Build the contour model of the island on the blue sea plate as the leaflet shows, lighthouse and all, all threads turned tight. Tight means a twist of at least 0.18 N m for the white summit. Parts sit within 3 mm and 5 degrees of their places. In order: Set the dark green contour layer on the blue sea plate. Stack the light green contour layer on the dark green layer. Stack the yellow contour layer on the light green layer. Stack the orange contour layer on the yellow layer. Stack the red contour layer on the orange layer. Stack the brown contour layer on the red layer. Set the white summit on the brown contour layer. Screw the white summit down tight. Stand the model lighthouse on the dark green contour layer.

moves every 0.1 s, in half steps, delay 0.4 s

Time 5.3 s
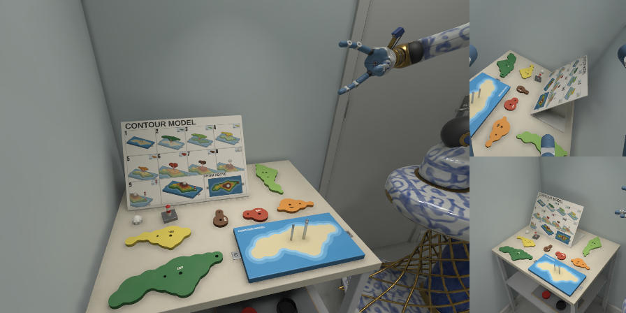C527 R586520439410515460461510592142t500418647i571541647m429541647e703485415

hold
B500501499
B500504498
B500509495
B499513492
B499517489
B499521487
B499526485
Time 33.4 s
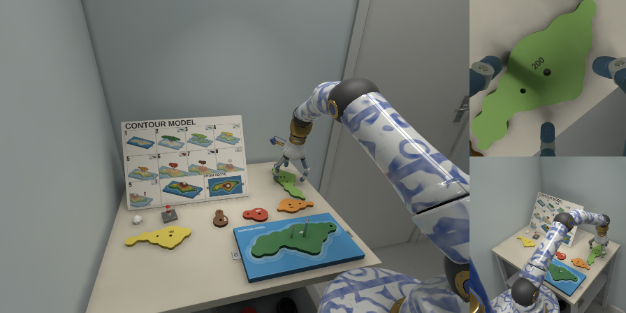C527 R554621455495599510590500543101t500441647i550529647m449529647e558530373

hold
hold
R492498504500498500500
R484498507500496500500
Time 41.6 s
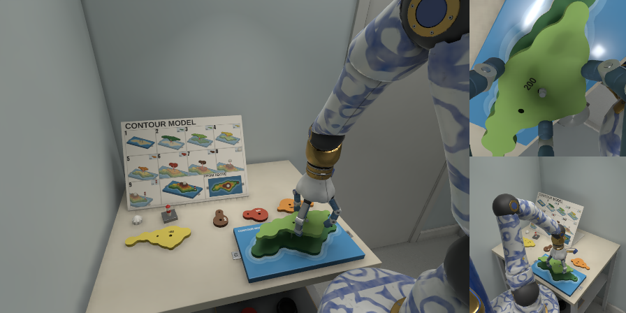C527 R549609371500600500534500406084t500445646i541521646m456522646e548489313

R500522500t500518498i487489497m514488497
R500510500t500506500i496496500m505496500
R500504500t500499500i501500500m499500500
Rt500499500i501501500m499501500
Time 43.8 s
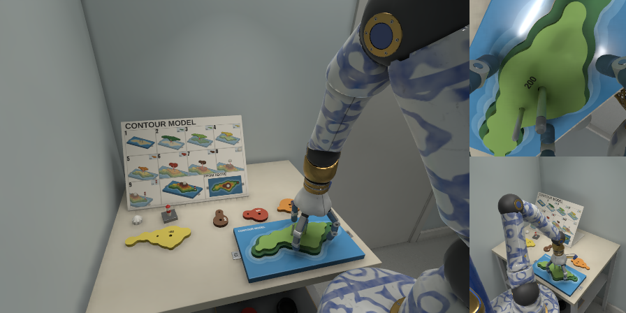C527 R549615371500600500534500406105t500439646i552530646m448530647e545492317

R404470498523490523500t500510500i489494500m510494500e517490457
R388484499525488526500t500507500i489494500m510494500
R384494501523488525500t500505500i489494500m510494500
R382500503521488525500t500506500i490494500m510494500
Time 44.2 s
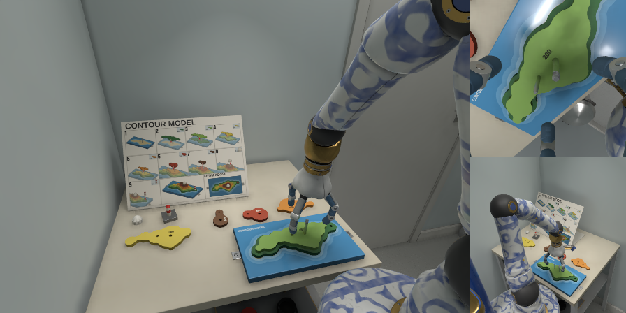C527 R541602372493599507537510407091t500446646i546526646m454527647e554486306

R380504503519486521500t500510500i490494500m510494500
R382508501517488517500t500512500i490494500m511494500
R380514501515488515500t500512500i490495500m511494500
R380520501513488513500t500512500i490495500m511494500
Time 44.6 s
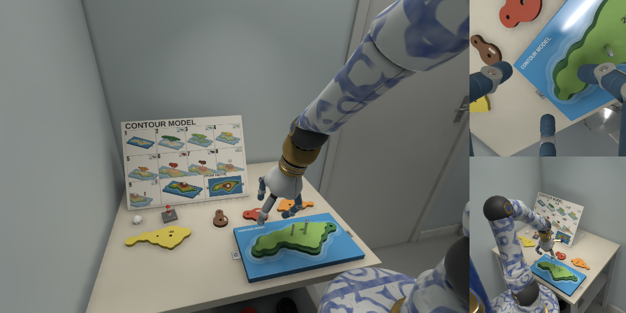C527 R516600373475594522541531414067t500454646i533519646m466520647e554486303

R382524503509486511500t500511500i490495500m510494500
R382528503506486508500t500511500i496498500m505497500
R382532503504488506500t500511500i496497500m504497500e425554510
R386534501502488504500t500504499i494496498m507496497e426560504
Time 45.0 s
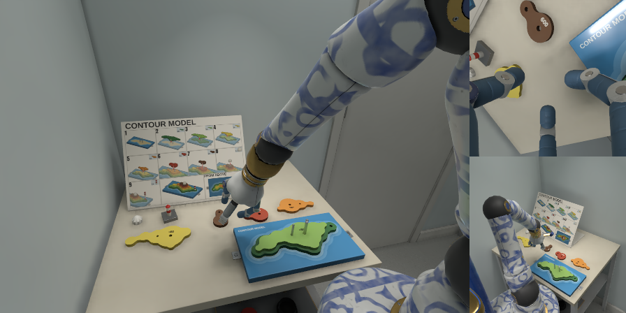C527 R493602374465589529544543421042t500467646i523513646m476514647e547489304

R400534500500488502500t500501500i499499500m502499500
R416530503498490500500t500502499i498499499m503498499
R440524502t500510497i491495495m510494495
R462516502500496502500t500501500i501500500m499500500
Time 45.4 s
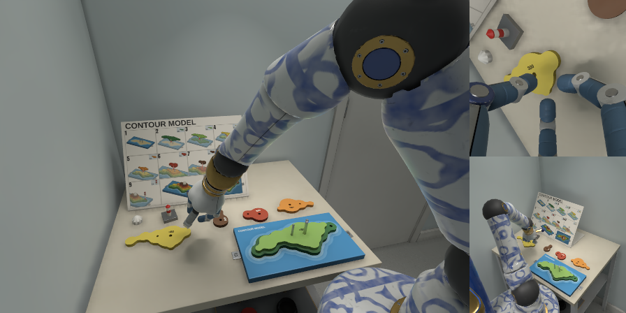C527 R466609375458586528550548428020t500481646i515509646m485508646e528502307

R482508501500498502500t500504498i493496497m506497497
Rt500497502i505503503m494504503
Rt500498502
hold
